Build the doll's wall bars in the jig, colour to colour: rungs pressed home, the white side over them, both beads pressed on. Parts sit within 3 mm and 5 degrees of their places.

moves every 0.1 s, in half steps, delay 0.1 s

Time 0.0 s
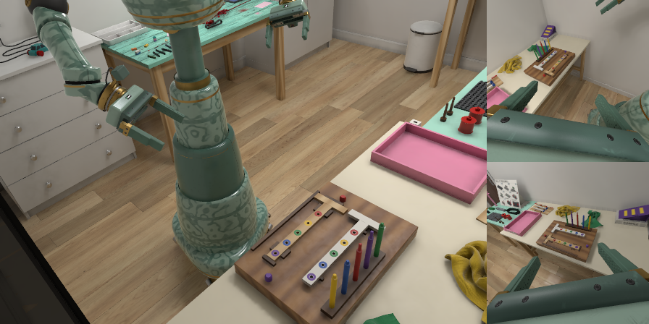C539 R451614426581553477477493403110e374559497 L523614539483553417410527535110e491567642

hold
B501499499
B505498495
B510496491
B516494486
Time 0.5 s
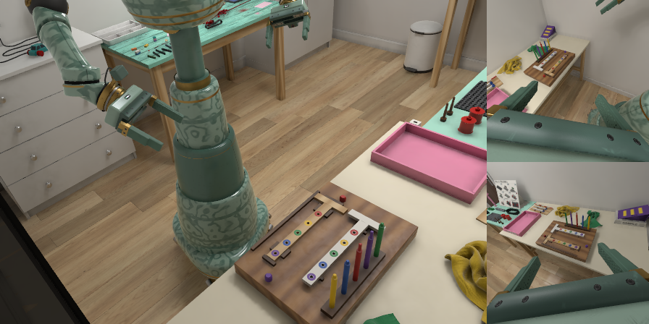C539 R450614425581553476476493403110e374559496 L524613536482552417411527536110e494567639

B521492482
B525491477
B528489474
B532487471
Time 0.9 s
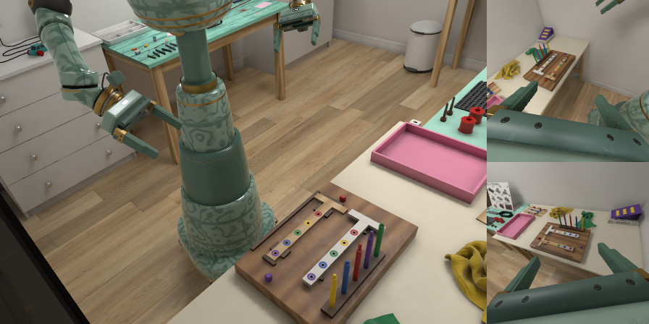C539 R449614417579553471470493405110e378559493 L530614523477553418413527542110e506567628

B535486469
B536485467
B537485466
B538485465
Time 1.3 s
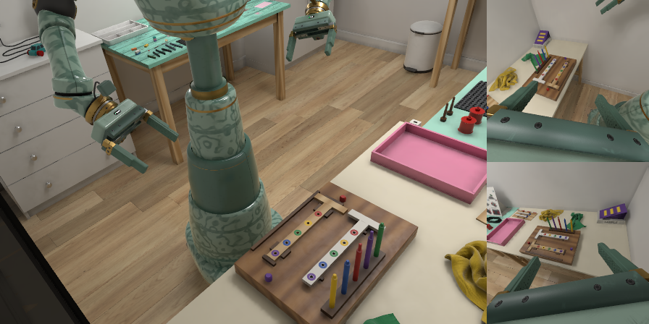C539 R447615404576553464461493408110e383559488 L537614503469553421418527550110e523567610

B538485466
B537485467
B535486468
B532487470
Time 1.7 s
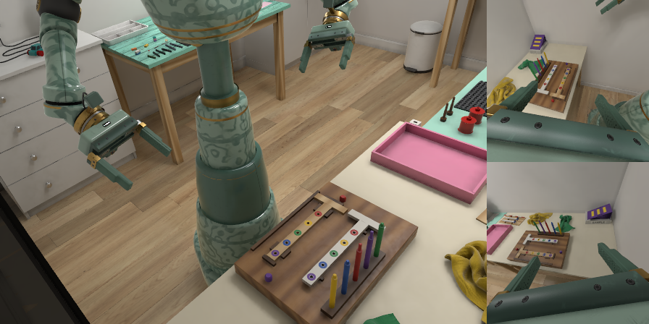C539 R443615392572553456452493412110e387559481 L542614482462553424423527558110e539567590

B529488474
B526490477
B522492481
B517494485
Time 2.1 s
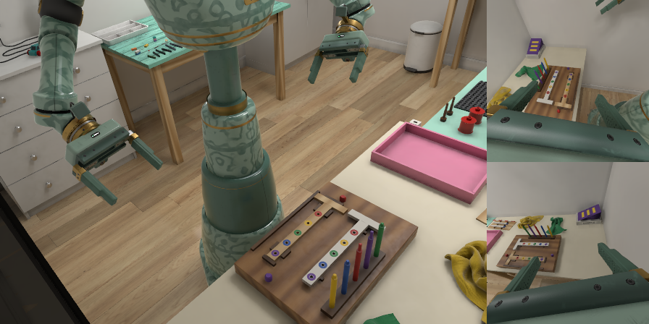C539 R440615384569553451446493416110e390559477 L545614466457553427427527563110e549567574

B511496490
B506498494
R498498504
hold
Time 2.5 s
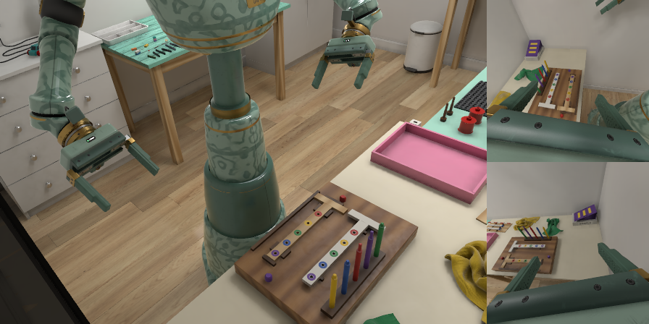C539 R438615382568553450445493417110e391559475 L545614462455553428428527564110e552567569

hold
hold
hold
R510500501496492504500 L503488506499498506500
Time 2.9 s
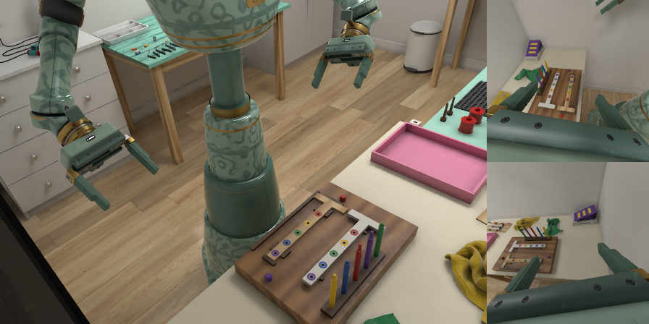C539 R438615382568553450445493417110e391559475 L546614462455553428428527564110e552567570

R522498504487482509495 L506472517501494512500
R537498508479470514500 L511448529502490520500
R551496509470458519497 L516432538501488528500
R561496510464450523500 L518424542501486532500
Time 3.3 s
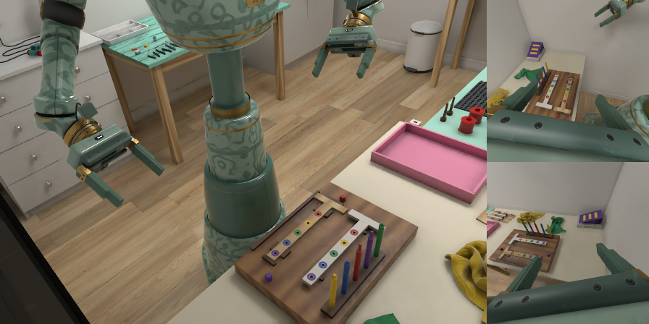C539 R446614383573553457464476410102e392560473 L548604467453547425421516560110e555563577

R563496510460448522496 L518424540501486532500
R563496512458448522500 L513440531502488524500
R561496512458446522496e516514475 L510460521500492518500e503482528
R559496512458446520500 L505480511
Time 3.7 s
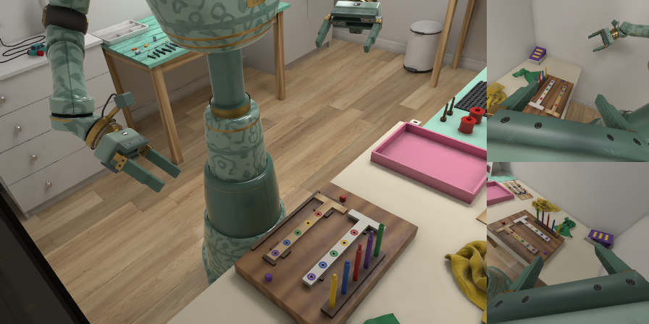C539 R459614386578554470505446416094e395563468 L551592474452540422415501553110e558556586

R557494512456448518497 L502492504
R557494512454448518500
R555494513454448516496
R553492511454448516500
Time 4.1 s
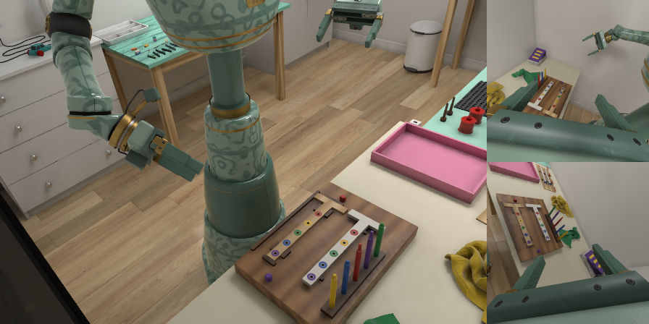C539 R471613388581556482540426446087e398565462 L551591475452539421415500552110e558556586

R553492511452448515497e519510472
R551494511452450513500e523510474
R549494511453450511497e521508474
R549492511453448511500e519506472
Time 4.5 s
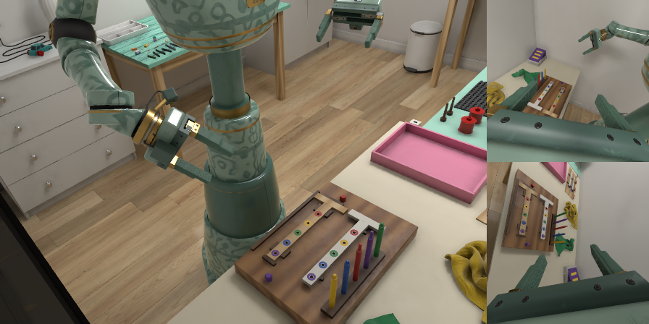C539 R482612391580560492559420493081e402567456 L551591475452539421415500552110e558556586

R547492511451448511496
R545492508451450511500
R545492508451450509497
R545492508451450509500
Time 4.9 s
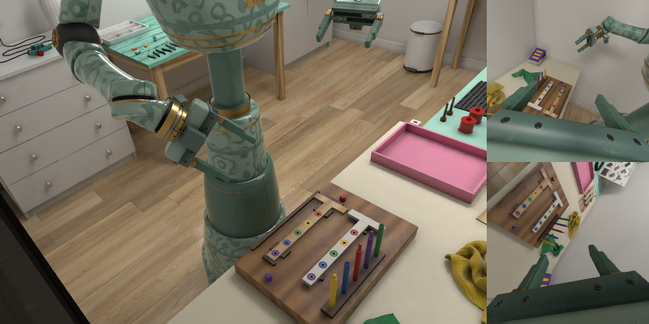C539 R492610393577564499558431543074e406568450 L551591475452539421415500552110e558556586

R543492508451450509496
R542492506451450509500e523504474
R542492506451450509497
R542492506449450507500
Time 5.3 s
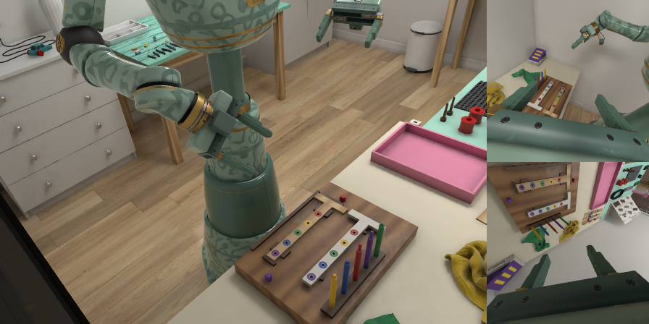C539 R501609394573569503538457582067e411568444 L551591475452539421415500552110e558556586

R540490506449450507497
R540490504451450509500
R540492504451452509496e527502474
R538492502449452509500e526502478
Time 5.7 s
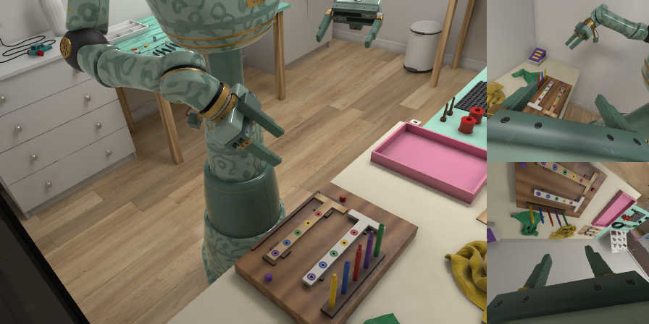C539 R510607395568574502506492600060e415568438 L551591475452539421415500552110e558556586

R538490504449450509497e526498476
R538490502451450511500e525496472
R536492502451452511497e527496472
R536490500451452511500e525496474
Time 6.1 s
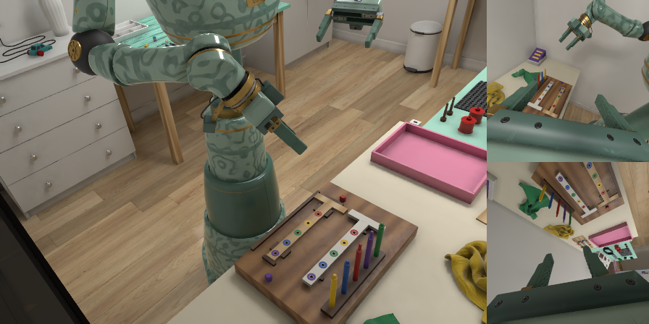C539 R518606396562578498469527591054e421568432 L551591475452539421415500552110e558556586

R536488500451450511497e525494474
R536488500451450511500
R536490498449452511496
R536488498448452513500
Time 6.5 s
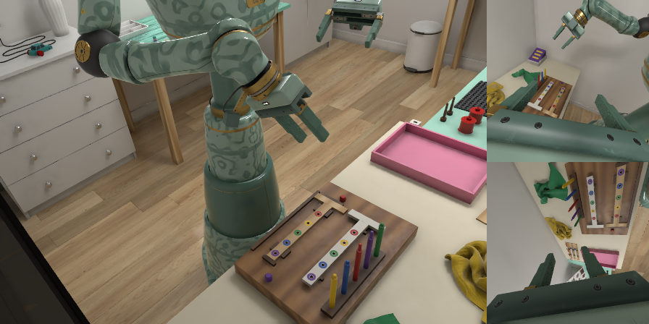C539 R525604396559580490438552559047e426566427 L551591475452539421415500552110e558556586

R536488498450452515497
R536486498450454515500
R535486495450454515497
R535486495448454517500
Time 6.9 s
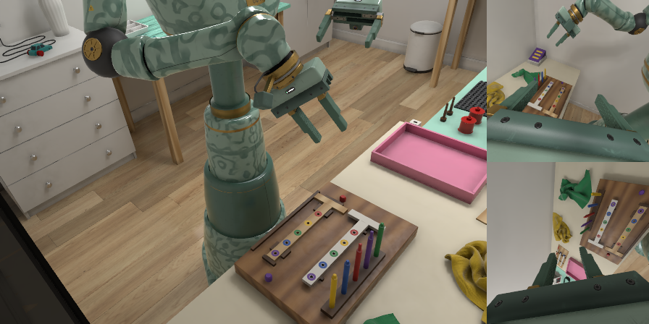C539 R533601395555581480419558513041e433564421 L551591475452539421415500552110e558556586

R535486495448454519496e534490483
R535484495448454519500
R537484496450456519497
R537484494450458521500
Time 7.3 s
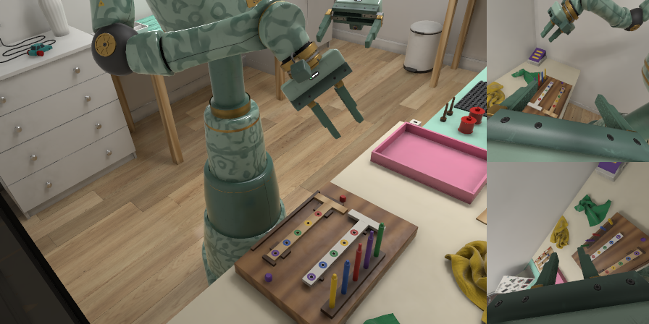C539 R540599394553578468416542465034e440561417 L551591475452539421415500552110e558556586

R535482493447458523497
R533482493449460523500
R531484495454464520500
R522486498466474515500
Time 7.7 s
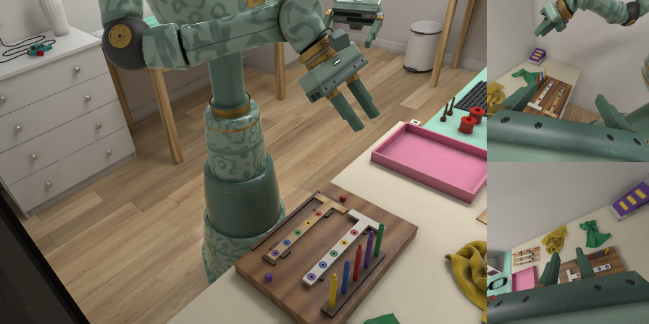C539 R548595393553572456428511432031e447558413 L551591475452539421415500552110e558556586

R514492499477482510500
R508496499489492505500
R502498500
R500498500500500500500
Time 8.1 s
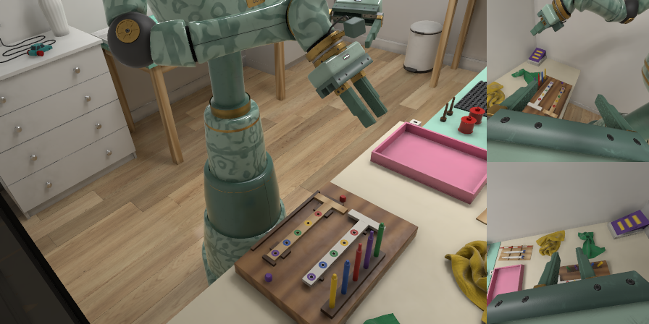C539 R550594393553570452433500426031e449556412 L551591475452539421415500552110e558556586

hold
hold
R500504502 L500504500
R500512502e498512498 L500512500e514504501
R500522502e498522496 L500520500e522508504
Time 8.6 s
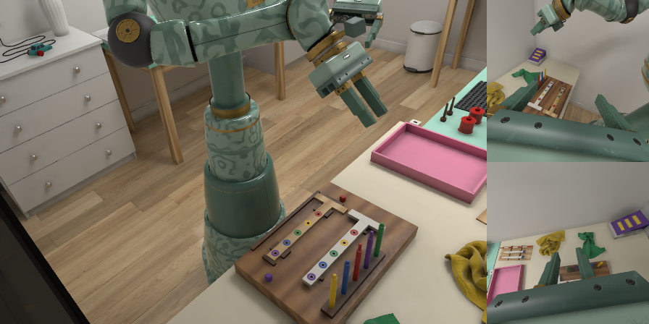C539 R550595393553570452433500425031e449557412 L551592475452539421415500552110e558556586

R498530500e499530494 L500528500e522518504
R500536498e499534494 L500536500e518526502
R500544500e501540494 L500546500e516532502
R500552500e500542496 L500554500e512536499
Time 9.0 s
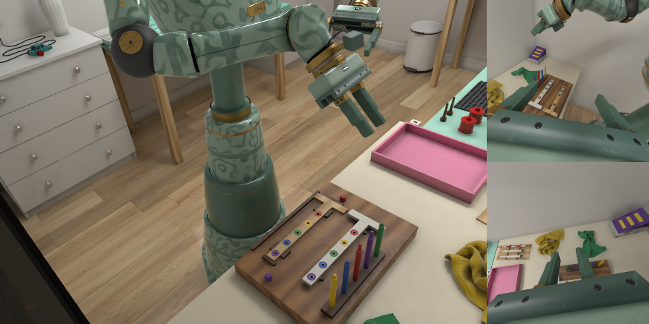C539 R550602393553570452433500425031e449564411 L551599475451539422415500553110e562562587

R498554500e498542498 L500554500e508538499
R498548500e498540498 L500546500e508536501
R500542500e500540496 L498542500e508536501
R500542500e500540496 L498542500e508536501
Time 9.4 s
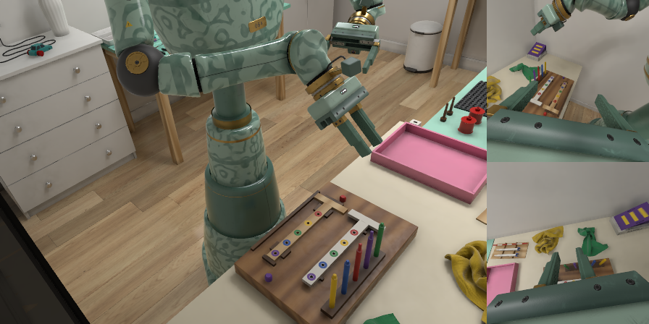C539 R550613393553570452433500425031e449573410 L551609475452539421415500552110e564570586

R500540500e500540496 L500540502e508536501
R500540500e498542498 L500540500e506536501
R500540500e498542498 L500540500e506536501
R498540500e498540496 L500540500e506536501
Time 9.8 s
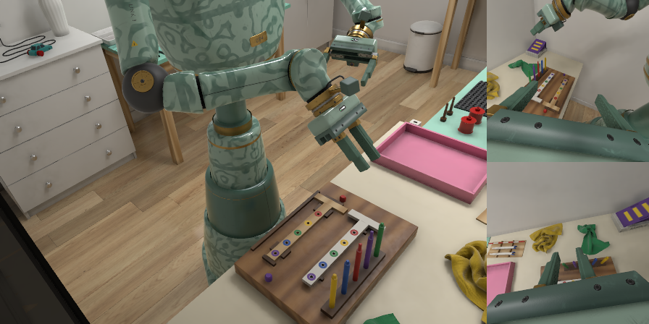C539 R550622393553570452433500425031e449582410 L551618475452539421415500553110e566577586

R498542500e500540496 L500542502e506538501
R500542502e500542496 L498542500e506538501
R500544502e500544498 L500542500e506538501
R500540500e500542496 L500540500e506538501
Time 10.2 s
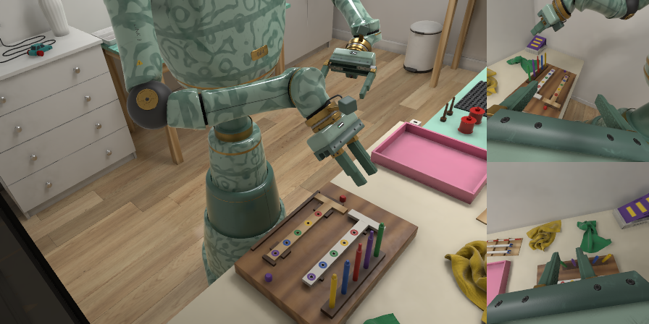C539 R550631393553570452433500425031e449590409 L551627475452539422415500552110e567585586

R500542500e500542496 L500544500e506538501
R500540500e500542496 L500542500e506538501
R500544502e500544498 L500542500e506538501
R500544502e500544496 L500542500e506538501
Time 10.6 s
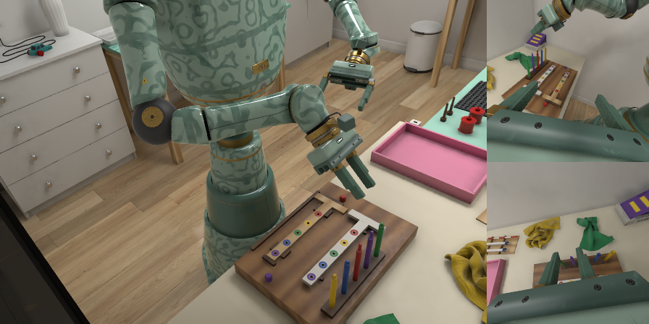C539 R549640392553570452433500425031e449599408 L551636475452539421415500553110e568594586

R500544502e500544496 L498542500e506538501
R500540500e500542496 L498542502e506538501
R500538500e500542496 L500540502e508536501
R500542500e500542496 L500542500e508538499
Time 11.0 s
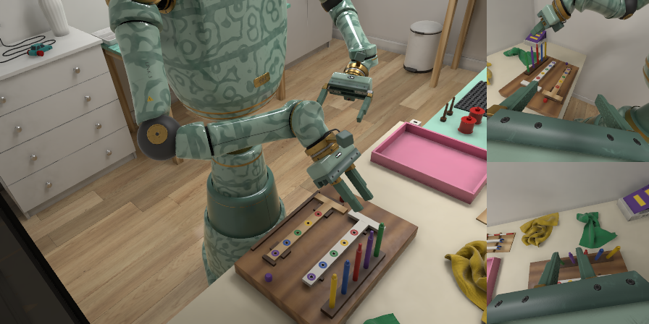C539 R550649393553570452433500425031e449608408 L551645475451539422415500553110e570601586

R500542500e501542494 L500542500e508538499
R500542498e501542494 L500542500e508538499
R498542498e499544494 L500542500e508536499
R498538500e499542494 L500538500e510534499
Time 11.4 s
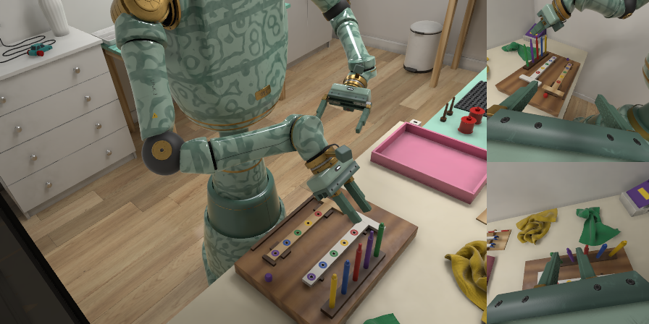C539 R550658393553570452433500425031e449617407 L551654475451539422415500553110e571609586

R500530500e501540492 L500530500e512530501
R500520500e501532492 L500520500e512522501
R500512502e501518494 L498512500e510510501
R500502502 L498504500e506502501
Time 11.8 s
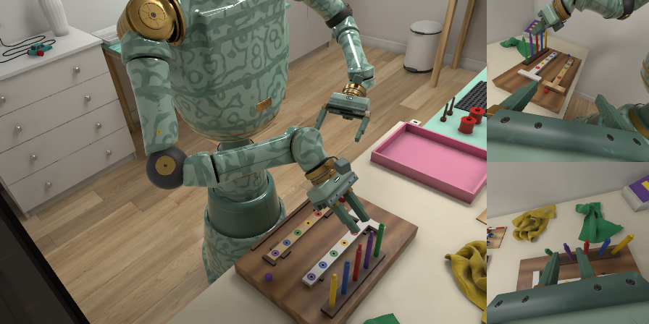C539 R550664392553570452433500425031e449624405 L551660475452539422415500552110e574614586

Le500498500
hold
R500502500
hold
